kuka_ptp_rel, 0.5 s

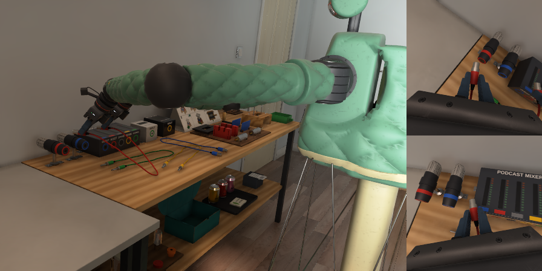R joints 67 -1 -70 69 -147 75 45, 958 259 149, 57 13 -81, 31 -95 7, 17. L joints 89 61 -101 101 53 -61 -108, 893 455 180, 57 17 -81, 33 -94 4, 18. Torso joints 698. Camera -133 1513 607, 43 -86 -28, -88 -46 9

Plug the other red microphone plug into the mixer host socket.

R: PTP_REL {A1 5.84, A2 2.95, A3 -11.04, A4 1.86, A5 0.14, A6 7.00, A7 22.57}
R: GRIP(0.0)
L: PTP_REL {A1 -2.76, A2 0.22, A3 -1.36, A4 -6.40, A5 5.37, A6 20.98, A7 -21.12}
L: GRIP(0.0)
